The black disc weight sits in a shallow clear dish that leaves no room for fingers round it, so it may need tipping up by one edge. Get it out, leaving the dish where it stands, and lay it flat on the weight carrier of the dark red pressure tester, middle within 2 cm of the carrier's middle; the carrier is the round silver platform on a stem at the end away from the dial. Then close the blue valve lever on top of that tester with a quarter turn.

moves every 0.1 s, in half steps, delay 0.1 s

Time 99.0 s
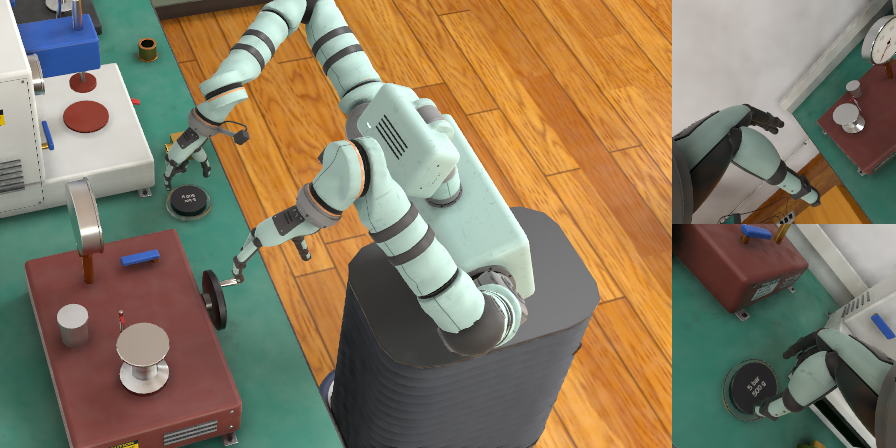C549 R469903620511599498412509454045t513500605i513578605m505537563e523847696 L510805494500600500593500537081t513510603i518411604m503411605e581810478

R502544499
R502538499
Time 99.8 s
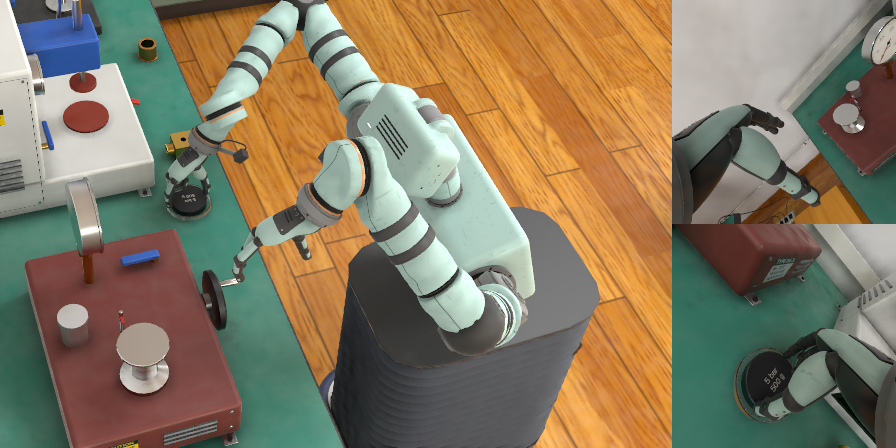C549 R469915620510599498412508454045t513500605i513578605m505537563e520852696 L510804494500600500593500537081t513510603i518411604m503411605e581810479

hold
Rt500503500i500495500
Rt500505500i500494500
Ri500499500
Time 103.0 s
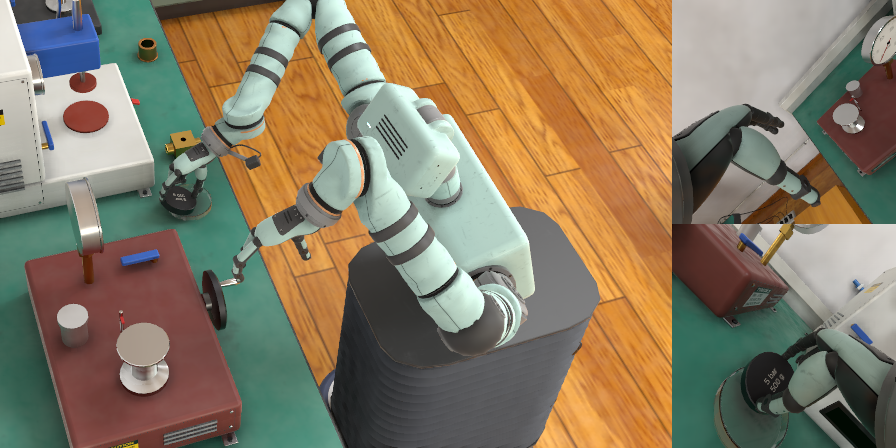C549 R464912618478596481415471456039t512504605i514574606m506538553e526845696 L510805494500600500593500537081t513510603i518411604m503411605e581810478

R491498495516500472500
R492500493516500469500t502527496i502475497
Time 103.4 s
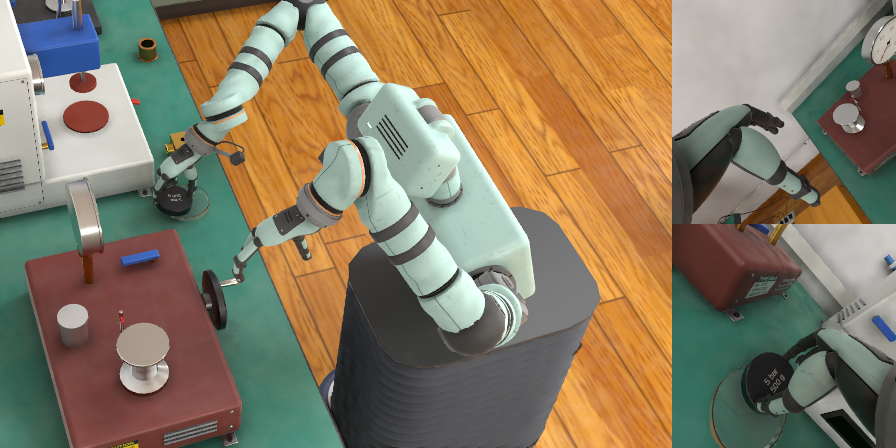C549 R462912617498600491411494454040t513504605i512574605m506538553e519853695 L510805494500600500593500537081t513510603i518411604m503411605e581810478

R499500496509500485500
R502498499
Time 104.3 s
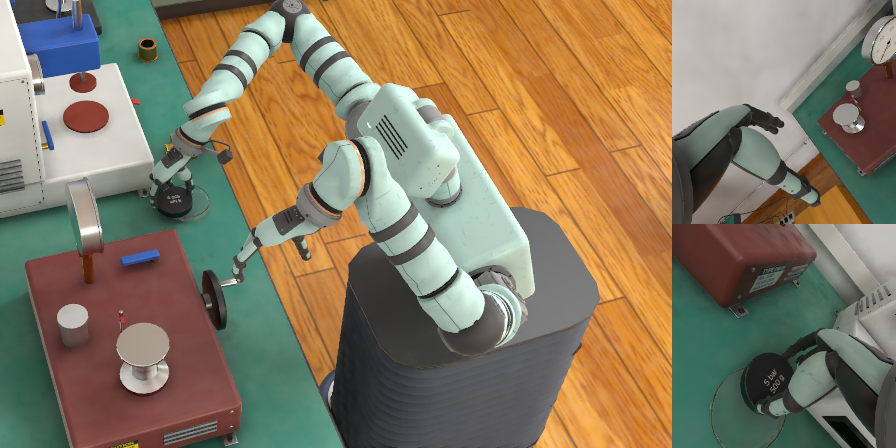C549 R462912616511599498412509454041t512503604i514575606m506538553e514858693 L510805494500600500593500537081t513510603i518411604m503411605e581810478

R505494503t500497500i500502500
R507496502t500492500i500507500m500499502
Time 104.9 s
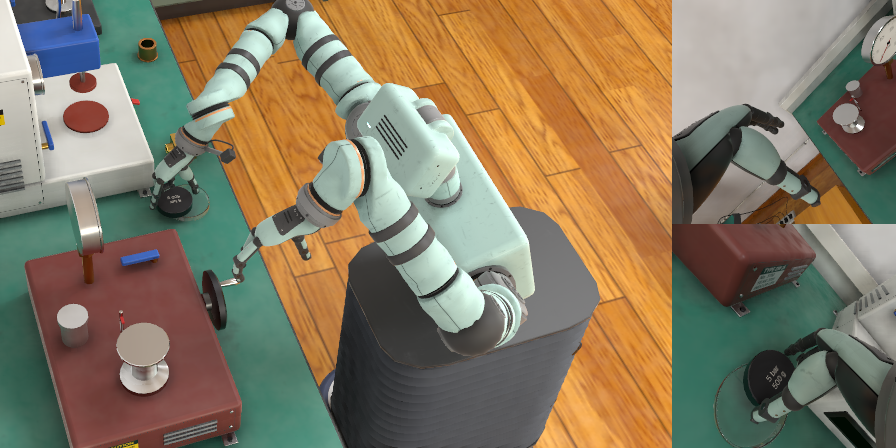C549 R463913617509600497412507454054t512495604i513585605m506538557e516857694 L510805494500600500593500537081t513510603i518411604m503411605e581810478

R503502500495500509500m500499504
R503500500498500507500
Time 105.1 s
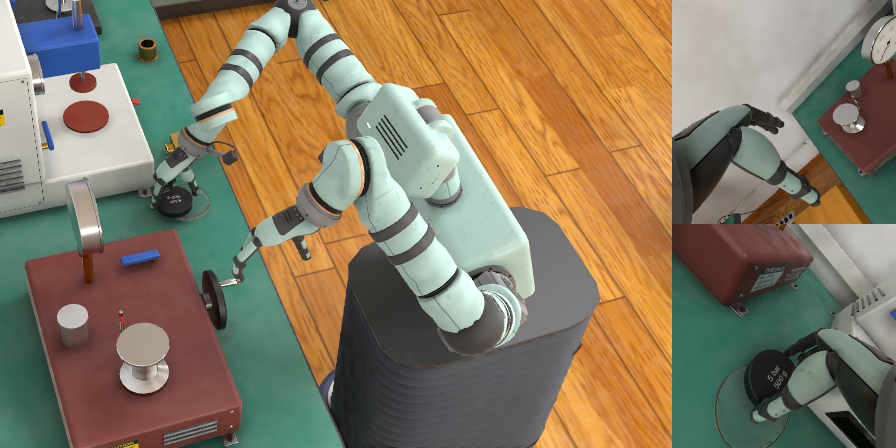C549 R463914617506600495411503454052t513495605i513583606m506537560e517856694 L510805494500600500593500537081t513510603i518411604m503411605e581810478

R503498500
hold
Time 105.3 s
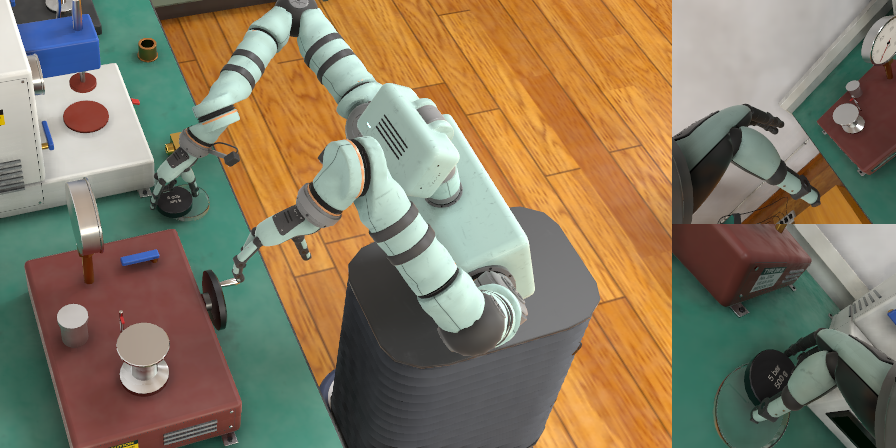C549 R463914617504600494411500454052t513495605i513583605m506536562e517855695 L510805494500600500593500537081t513510603i518411604m503411605e581810478

hold
R503496500t500505500i500495500
hold
Rt500504500i500495500
Rt500507501i500493501
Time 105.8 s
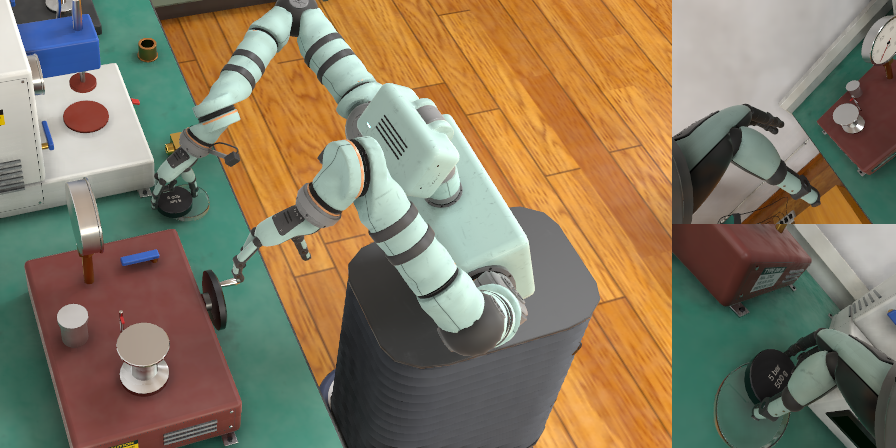C549 R463914617504600494411501454047t513498604i513580605m506536562e517855695 L510805494500600500593500537081t513510603i518411604m503411605e581810478

Rt501524500i501476500m500500498
Rt502541495i503460494m500500497
Rt503545492i504456491
Rt503545491i504455490m500500497
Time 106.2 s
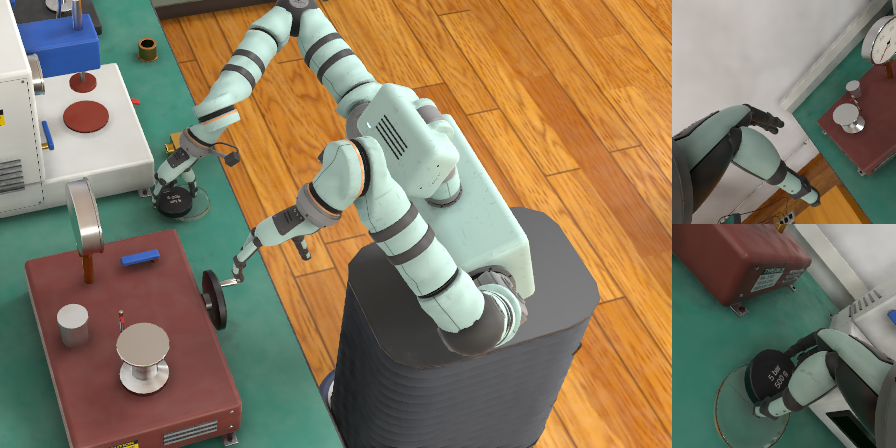C549 R463914617504600494411501454044t512500605i513577606m506537560e517855695 L510805494500600500593500537081t513510603i518411604m503411605e581810478

hold
Rm500500497
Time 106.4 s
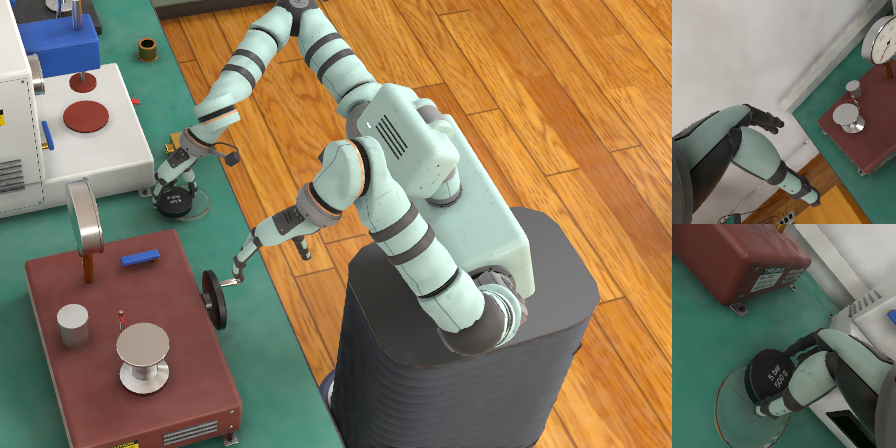C549 R463914617504600494411500454043t512501605i514577606m506537559e517855695 L510805494500600500593500537081t513510603i518411604m503411605e581810478

hold
R503488497
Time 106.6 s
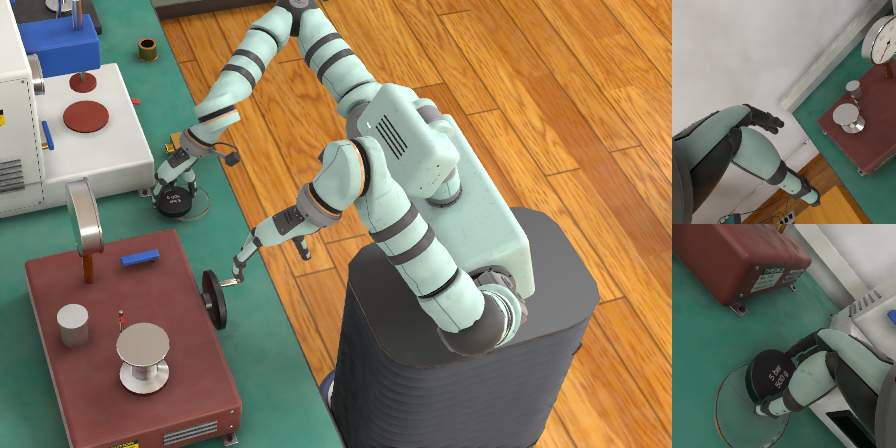C549 R463914617504600494411500454043t512501605i511578605m506537557e517855695 L510805494500600500593500537081t513510603i518411604m503411605e581810478

R505472493m500500498
R506450488
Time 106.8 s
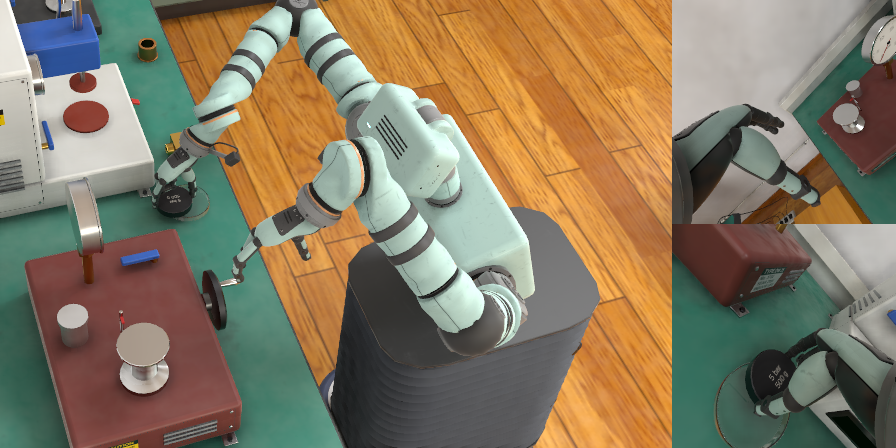C549 R463913617504600494411501454043t512501605i511578605m506537556e517855695 L510805494500600500593500537081t513510603i518411604m503411605e581810478

R506430479
R509412470m500501498
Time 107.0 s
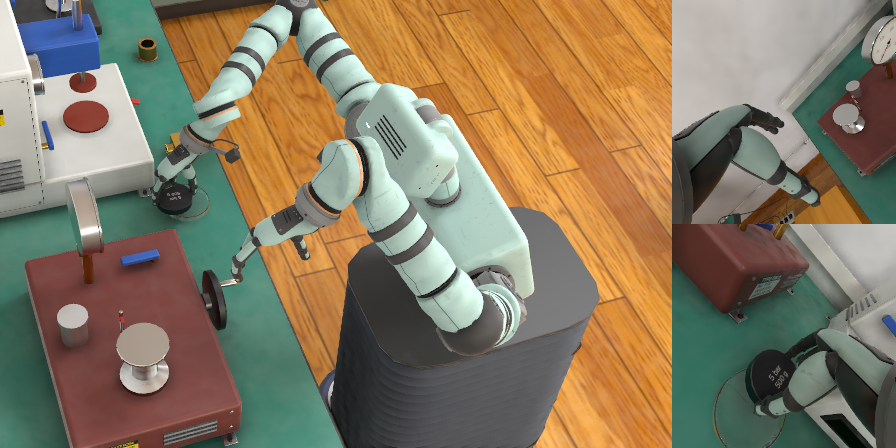C549 R463909616504600494411501454043t512501605i511578605m506537555e517854695 L509805494500600500593500537081t513510603i518411604m503411605e581810479

R509404457e461510475
R510408443e443516459
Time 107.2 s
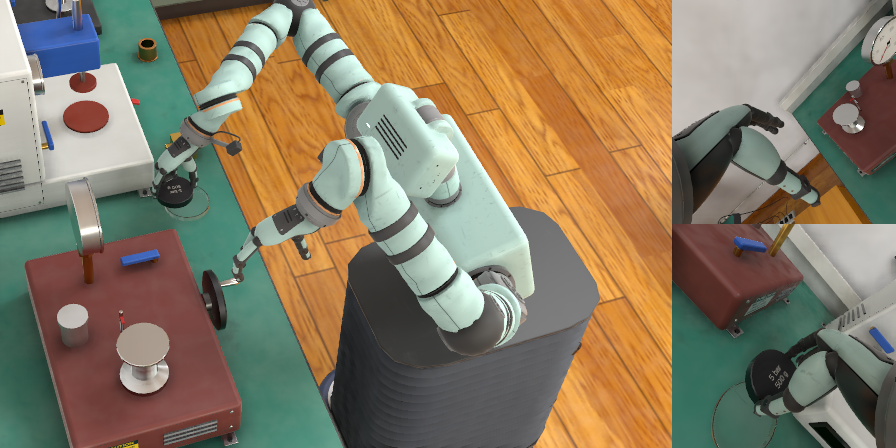C549 R464900612504600494411501454044t512501605i511578605m506537554e516854693 L510805494500600500593500537081t513510603i518411604m503411605e581810478

R511414432
R512424423
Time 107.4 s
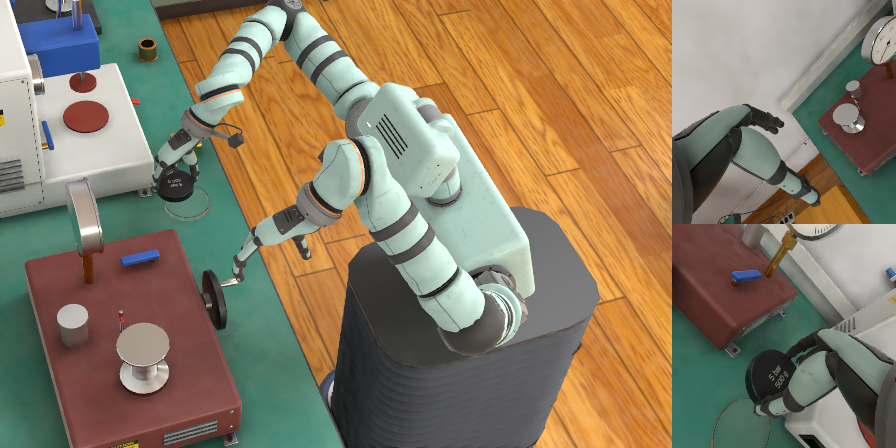C549 R465890606504600494411501454044t512501605i511578605m506538553e510856689 L510805494500600500593500537081t513510603i518411604m503411605e581810478

R512436413500502500500
R513448405498504501500
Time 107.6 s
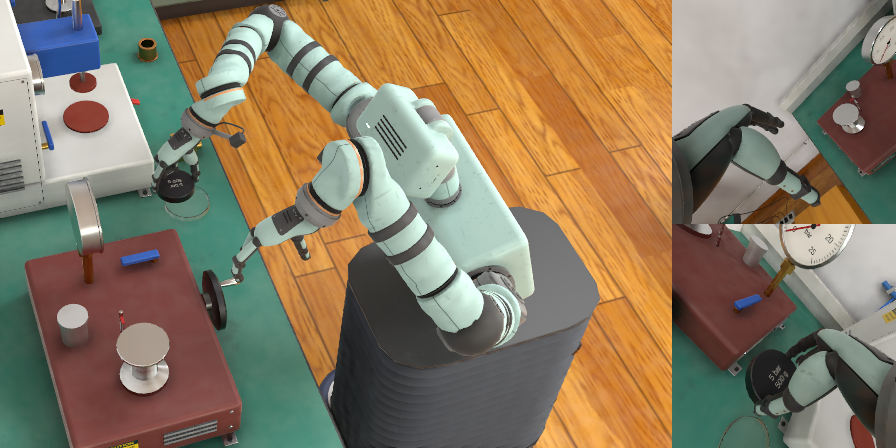C549 R466882598504600494411501454044t513501605i511577605m506538553e502857682 L509805494500600500593500537081t513510603i518411604m503411605e581810479

R513456402498504501500
R513464399
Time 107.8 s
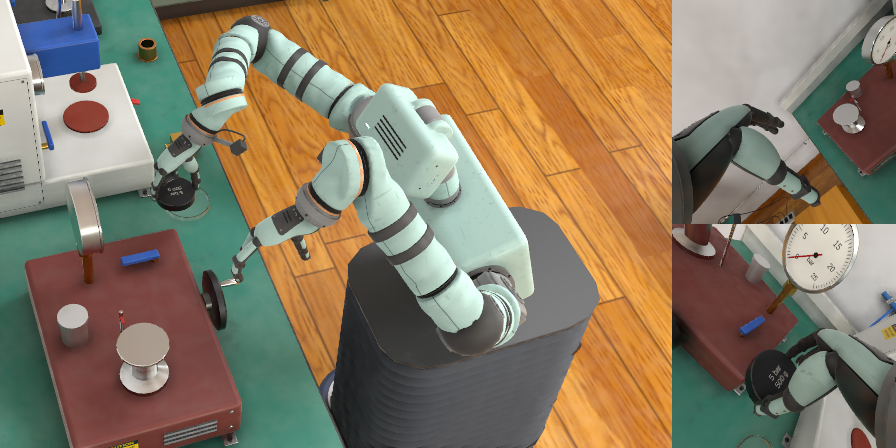C549 R467877587504600494411501455044t513501605i511578605m506538553e495856671 L509805494500600500593500537081t513510603i518411604m503411605e581810479

R513468399498502501500
R513468399498502501500
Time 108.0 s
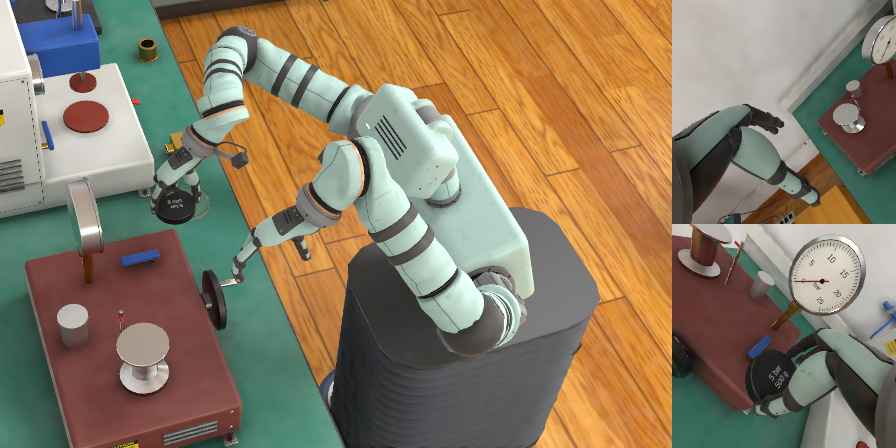C549 R468873576504600494410501456044t513501605i511577605m506538553e489854660 L510805494500600500593500537081t513510603i518411604m503411605e581810478

R513468399498502501500e488464399
R512468400498502501500t502544491i506455490e496466400
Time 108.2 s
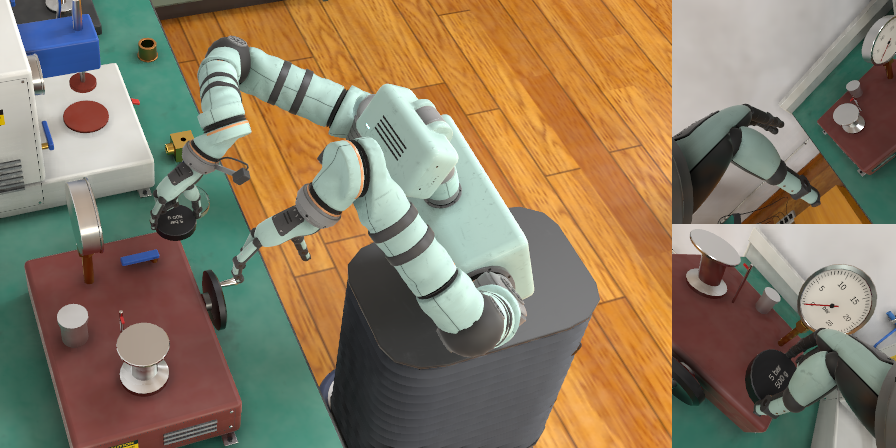C549 R469871565504600495410502457044t513501605i511577605m506538553e487850648 L509805494500600500593500537081t513510603i518411604m503411605e581810478

R512466400498502501500e506462403
R509468400498502501500e513466402
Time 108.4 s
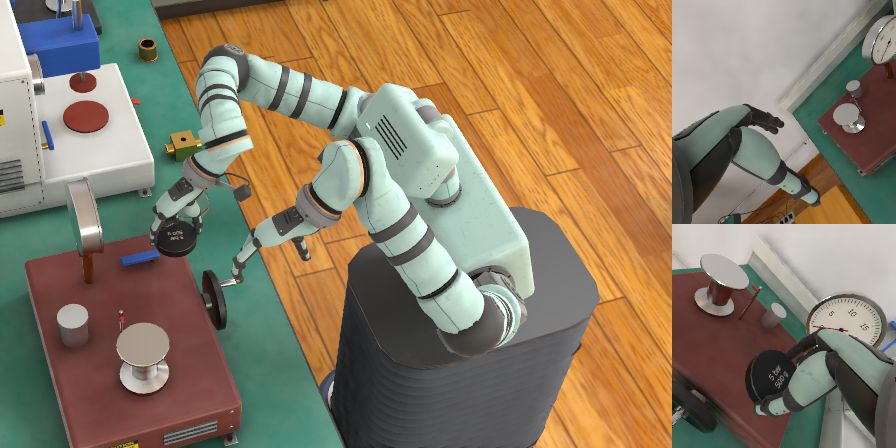C549 R470867553504600495409502458044t513501605i511577605m506538553e486846637 L510805494500600500593500537081t513510603i518411604m503411605e581810478

R506470400497504500500e518478395
R501474399e525484397
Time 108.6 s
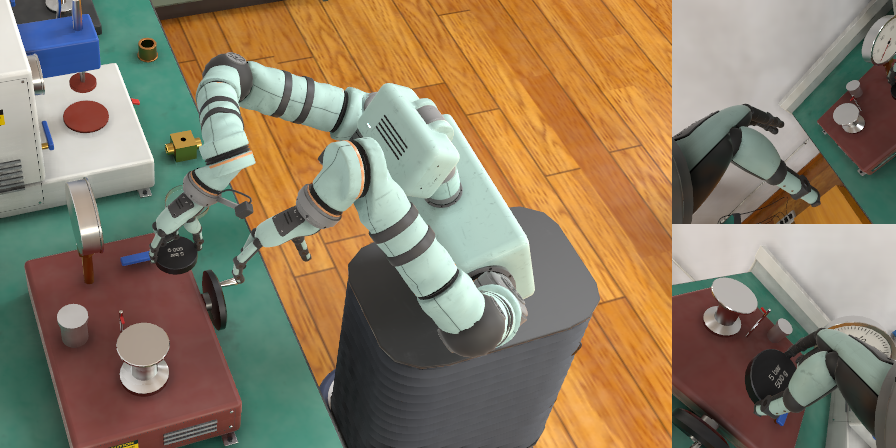C549 R471864542504600495409502458044t512501605i512578606m506538553e488841626 L510805494500600500593500537081t513510603i518411604m503411605e581810478

R492478398e535482400
R482484404497500503500e540492400
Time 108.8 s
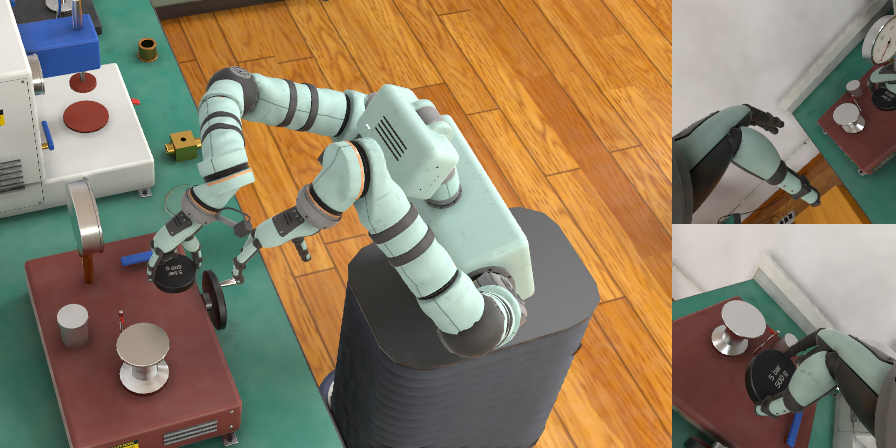C549 R471862530505600495409503460044t512501605i513578606m506538553e491839614 L510805494500600500593500537081t513510603i518411604m503411605e581810478

R468494413
R461510426
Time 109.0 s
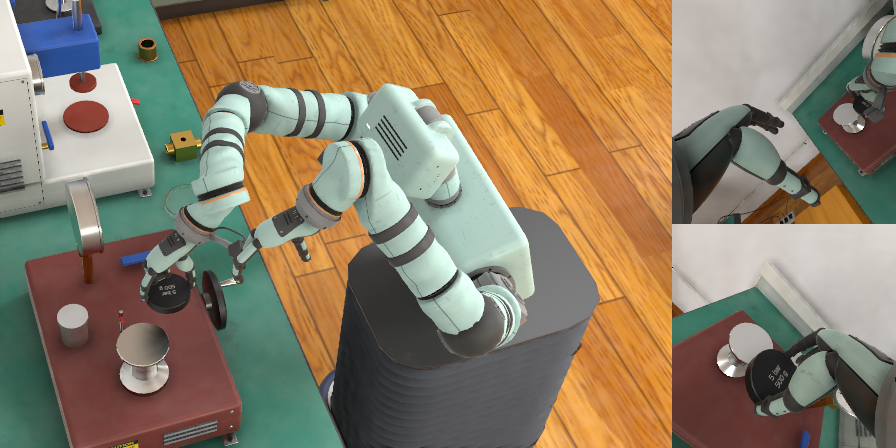C549 R469861519505600495408502460044t512501605i513578606m506538553e496837603 L510805493500600500593500537081t513510603i518411604m503411605e581810478

R462524443
R472532466
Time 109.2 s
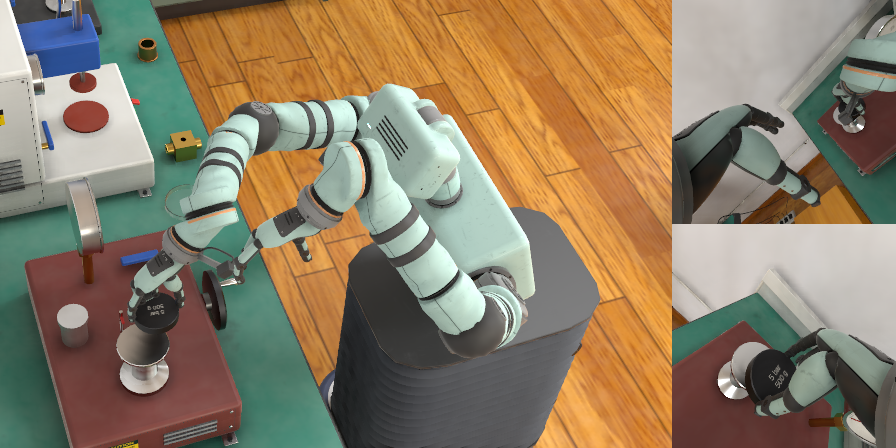C549 R465862510505600495408503460044t512501605i513578606m506538553e501839592 L510805493500600500593500537081t513510603i518411604m503411605e581810478

R486534486
R494526499
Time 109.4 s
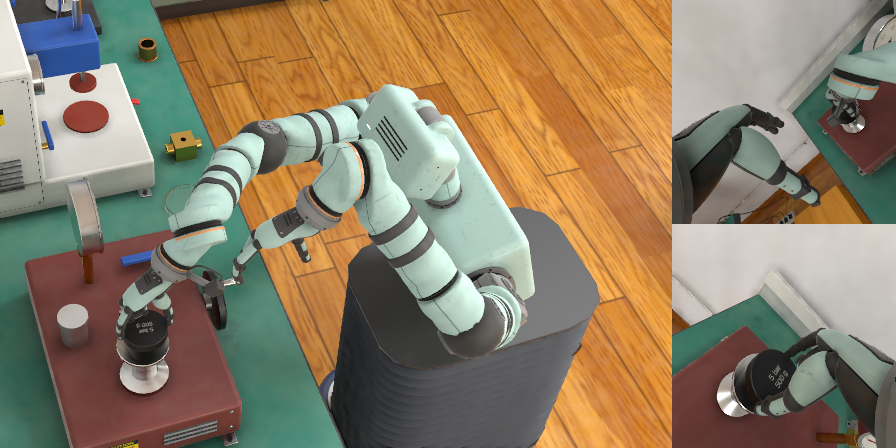C549 R462866505505600495408502460044t512501605i513578606m506538553e505841586 L510805493500600500593500537081t513510603i518411604m503411605e581810478

R497514505
R499504506
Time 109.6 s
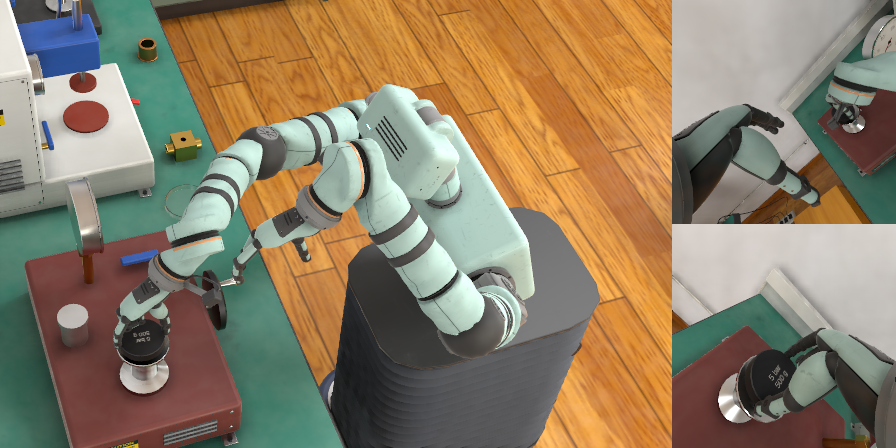C549 R461870504504600494408501460044t512501605i513578606m506538553e504844586 L510805493500600500593500537081t513510603i518411604m503411605e581810478

hold
R502496506
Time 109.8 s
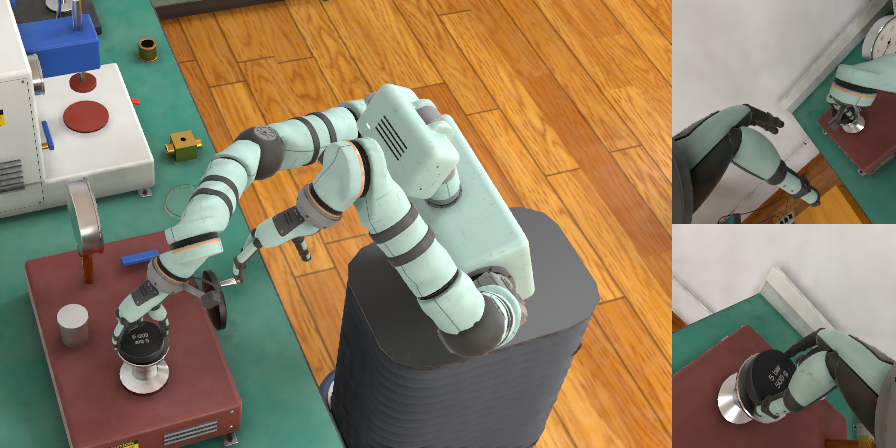C549 R461871504504600494409501460044t512501605i513578606m506538553e503844586 L510805494500600500593500537081t513510603i518411604m503411605e581810478

hold
hold
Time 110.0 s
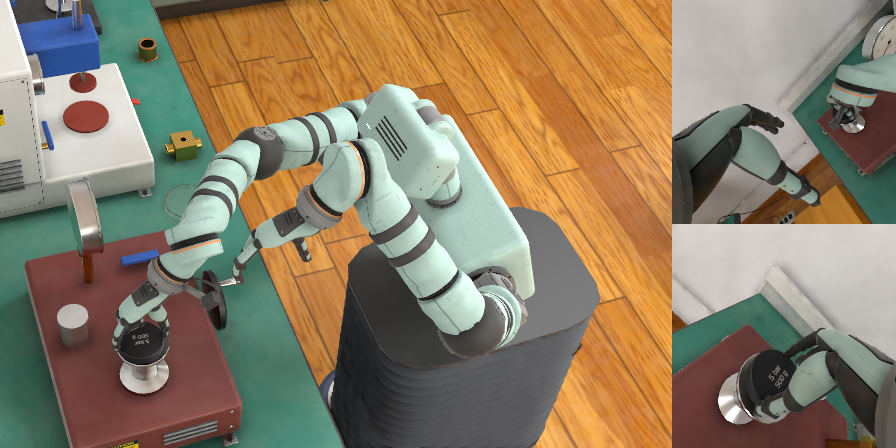C549 R461871504504600494409501460044t512501605i513578606m506538553e503844587 L510805493500600500593500537081t513510603i518411604m503411605e581810478

R502496506
R503498503
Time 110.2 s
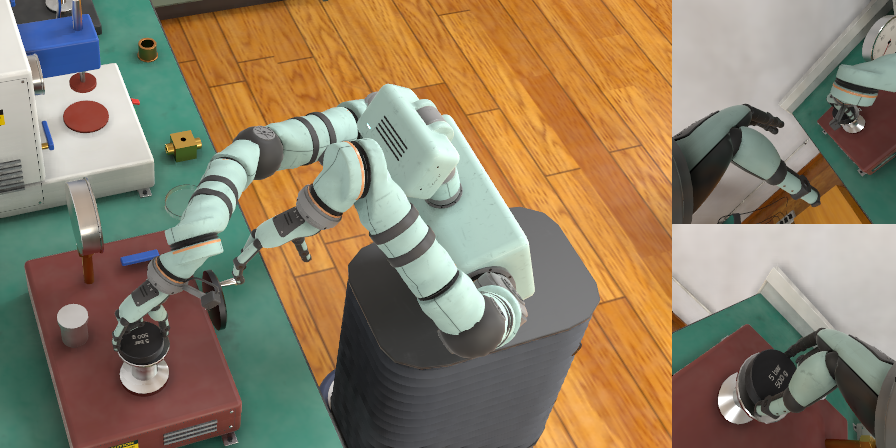C549 R461871504504600494409501460044t512501605i513578606m506538553e503844587 L510805493500600500593500537081t513510603i518411604m503411605e581810478

R503498503
hold
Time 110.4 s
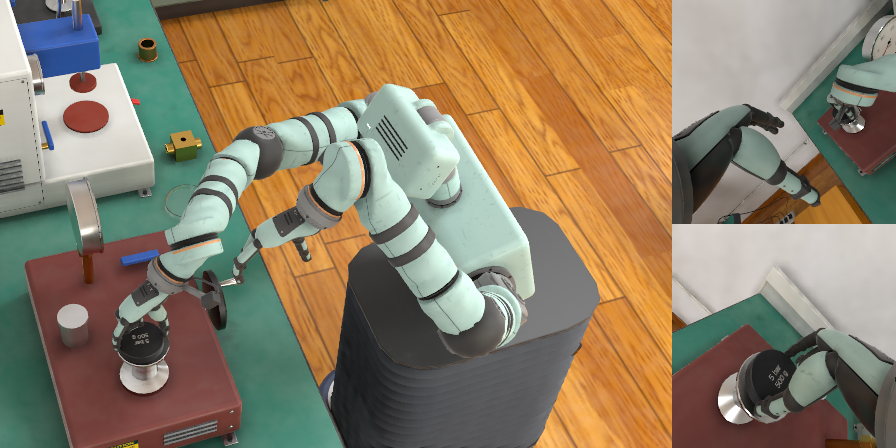C549 R461871504504600494408501460044t512501605i513578606m506538553e503845587 L510805494500600500593500537081t513510603i518411604m503411605e581810478

hold
R502500506t502523499i502476499
Rt500501500i500500501
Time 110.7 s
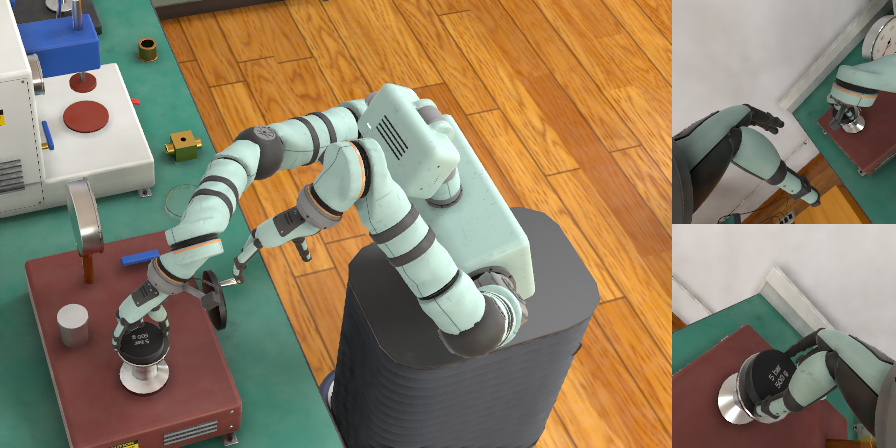C549 R461871504504600494408501460044t512501605i513578606m506538553e503845587 L510805494500600500593500537081t513510603i518411604m503411605e581810478

R503498503t500499500i500501500
R503496503t499498500i499501500
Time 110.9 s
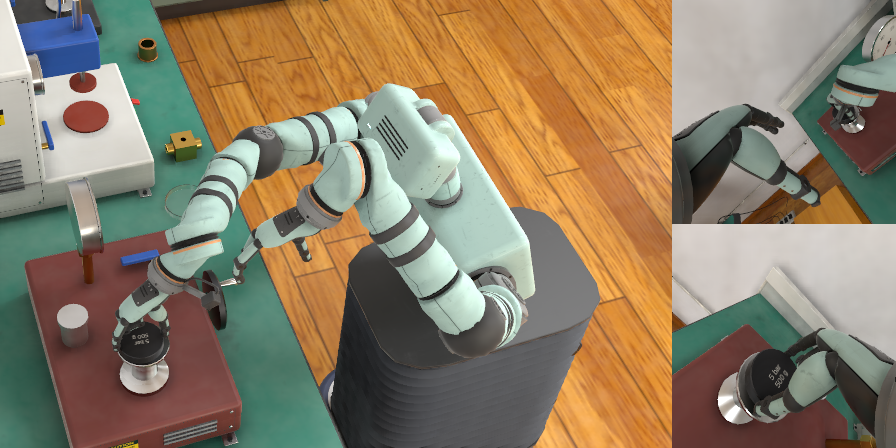C549 R461871504504600494408501460045t512501605i513579606m506538553e503845587 L510805493500600500593500537081t513510603i518411604m503411605e581810478

R503494503t500499500i500501500
Rt500498500i500502500
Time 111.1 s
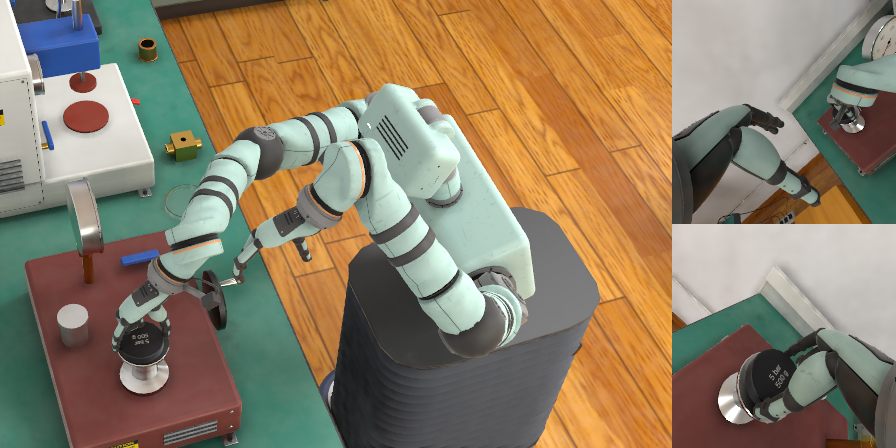C549 R461871504504600494409501460048t512499605i513581606m506538553e503845586 L510805493500600500593500537081t513510603i518411604m503411605e581810478

R502492506
hold
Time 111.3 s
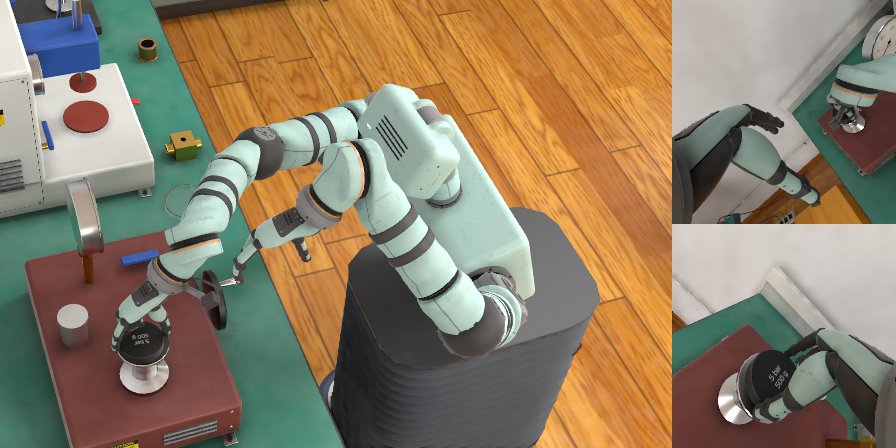C549 R461871504504600494409501460050t512498605i513582606m506538553e503844586 L510805493500600500593500537081t513510603i518411604m503411605e581810478

Rt500499500i500501500m500499504
R503496503t501498500i500501500m500498506
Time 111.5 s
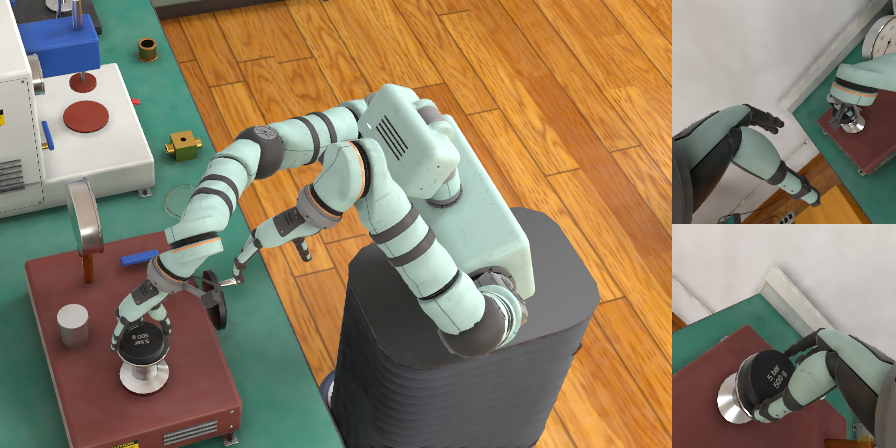C549 R461870504504600494409501460051t512497605i513583606m506538553e503844587 L510805494500600500593500537081t513510603i518411604m503411605e581810478

Ri500501500m500499506
Rm500500505
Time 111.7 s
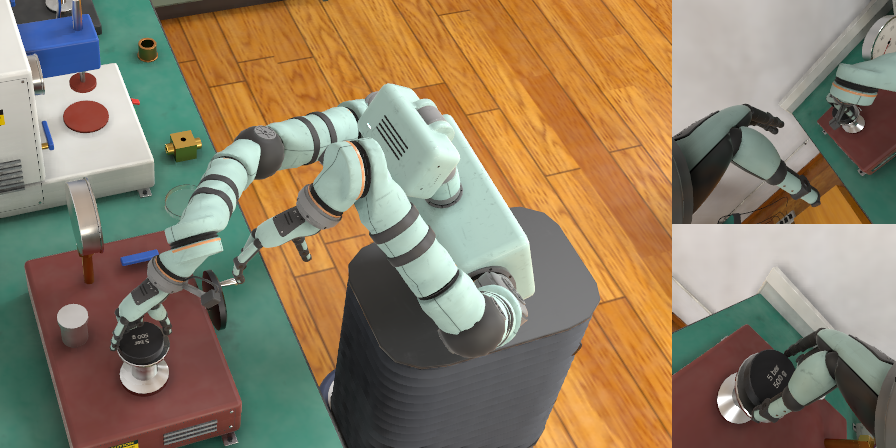C549 R461870504504600494408501460052t512496605i513584605m506536556e503844586 L510805494500600500593500537081t513510603i518411604m503411605e581810478

Rm500501504
hold
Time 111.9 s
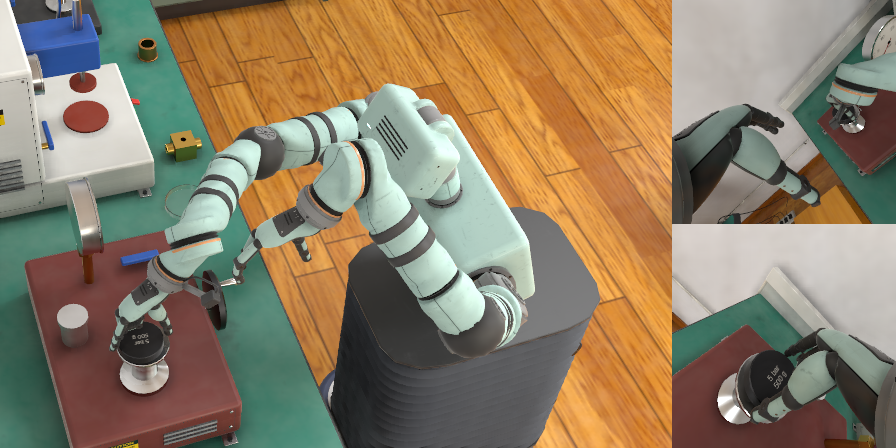C549 R461870504504600494408501460053t513495605i512584605m506536560e503844586 L510805493500600500593500537081t513510603i518411604m503411605e581810478

R502498506
R503498507
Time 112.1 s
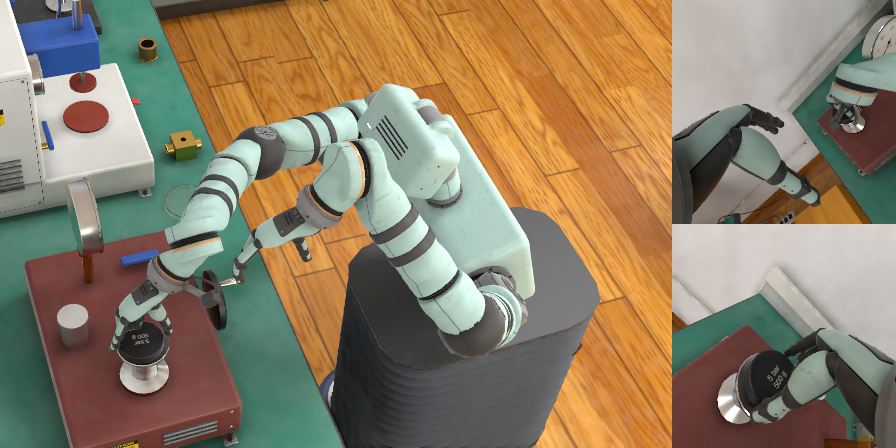C549 R461870504504600494409501460053t513494605i512584605m506537562e503844586 L510805493500600500593500537081t513510603i518411604m503411605e581810478

hold
R502496506
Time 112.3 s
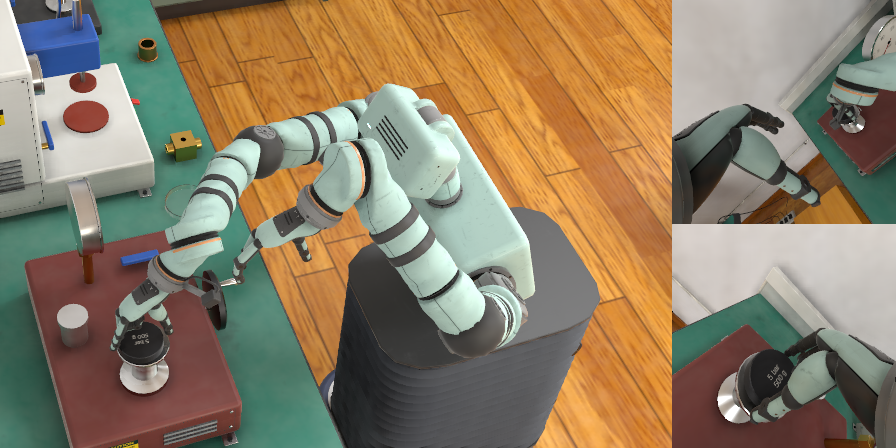C549 R461871505504600494409501460054t513494605i512584605m506537562e503844587 L510805493500600500593500537081t513510603i518411604m503411605e581810478

hold
hold
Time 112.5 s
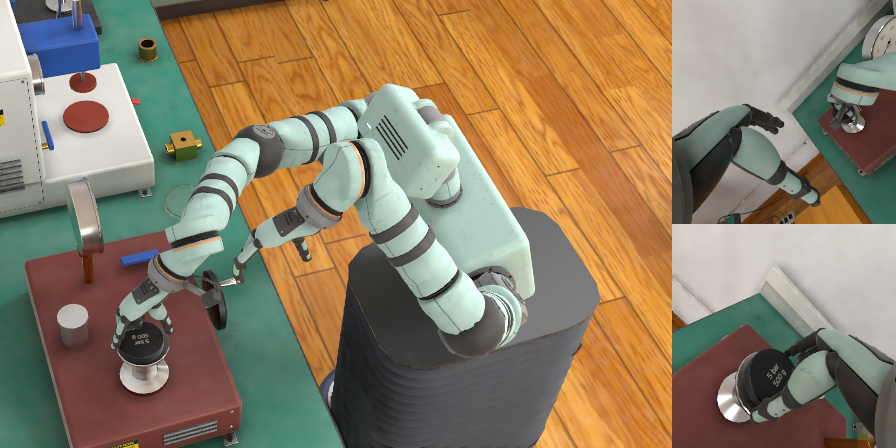C549 R461870505504600494409501460054t513494605i512584605m506537562e503844587 L510805493500600500593500537081t513510603i518411604m503411605e581810478

R502478506
R504458512
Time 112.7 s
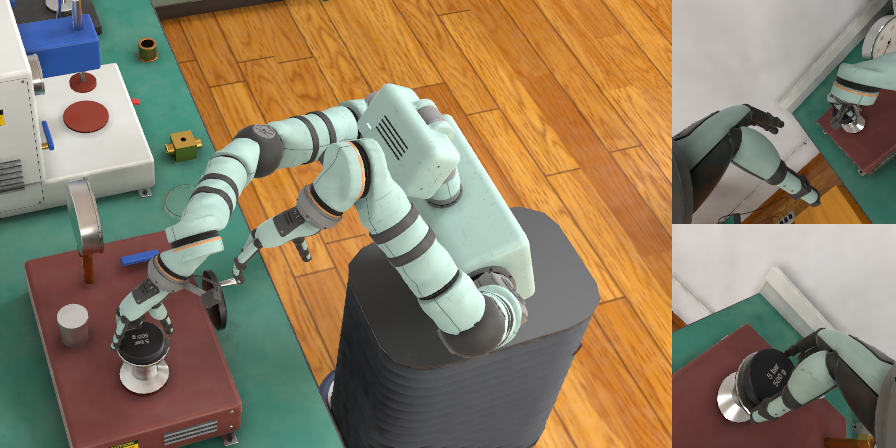C549 R461870505504600494409501460054t513494605i512584605m506537562e503844587 L510805493500600500593500537081t513510603i518411604m503411605e581810478

R514452530502500499500
R521456555503500497500
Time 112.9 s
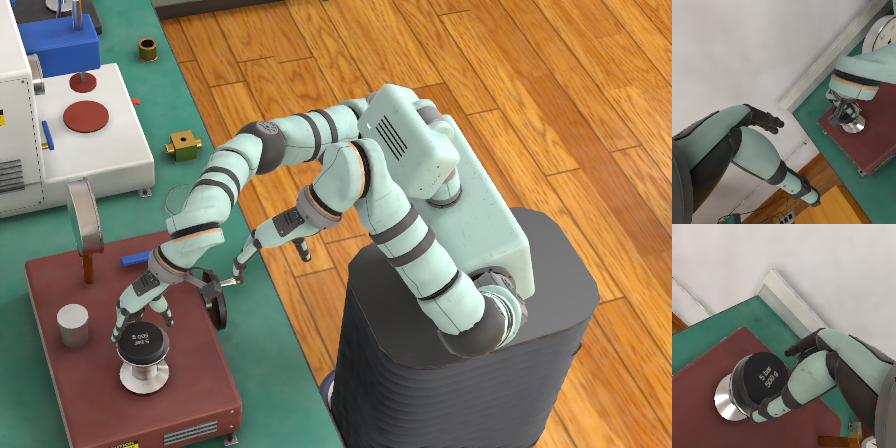C549 R462865506504600494409501460054t513494605i512584605m506537562e504842587 L510805493500600500593500537081t513510603i518411604m503411605e581810478

R529470577505500496500
R530490591505500496500
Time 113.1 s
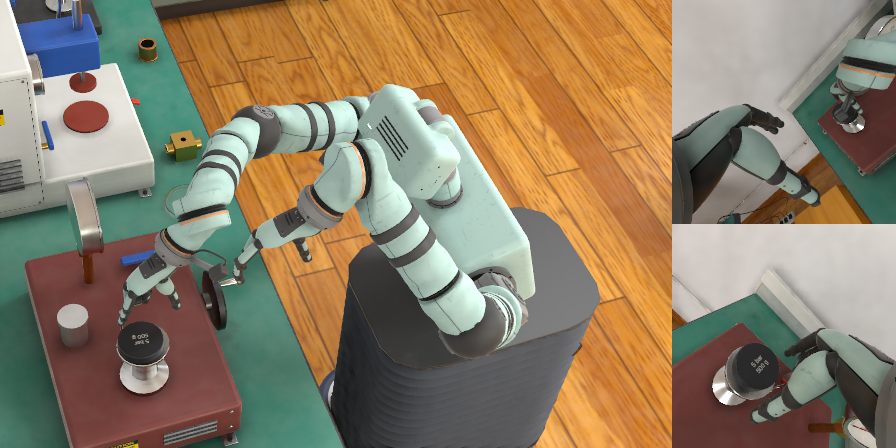C549 R464861513505600495409502460054t513494605i512584605m506537562e501838593 L510805493500600500593500537081t513510603i518411604m503411605e581810478

R523510595506500495500e457504587
R513524592508500494500
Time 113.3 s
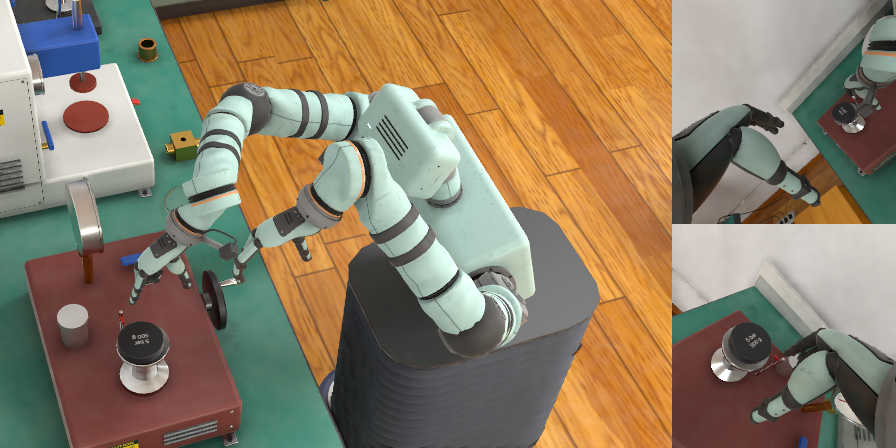C549 R467861523505600497408504460054t513494605i512584605m506537562e496836604 L510805494500600500593500537081t513510603i518411604m503411605e581810478

R499536588508500494500
R490544583507500492500
